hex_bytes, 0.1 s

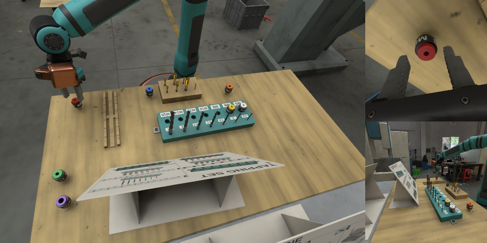R -348 555 460, -4 99 -15, 97 0 -23, 47. Camera 627, 9 83 56, 99 -11 0

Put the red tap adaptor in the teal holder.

807801864800800800937
